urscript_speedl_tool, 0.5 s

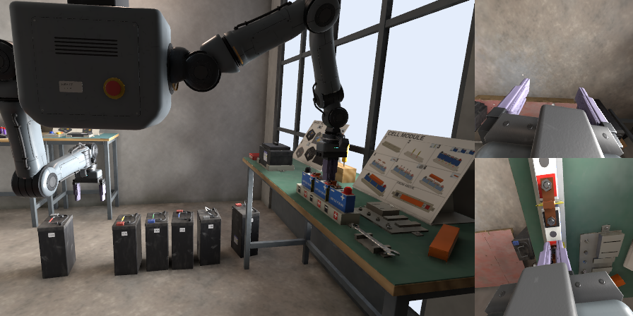R 330 240 970, 0 100 -1, 96 1 27, 12. L -628 424 1188, 0 100 0, 100 0 6, 94. Base. Camera 1175, 1 19 98, 100 -3 0

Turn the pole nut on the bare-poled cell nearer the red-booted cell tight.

speedl(in_tool([-0.009, 0.013, 0.000, 0.00, 0.00, 2.24]), a=5) # right
rq_move(255) # right
speedl(in_tool([0.000, 0.000, 0.000, 0.00, 0.00, 0.00]), a=5) # left
rq_move(0) # left
set_base([0.000, 0.000, 0.000])
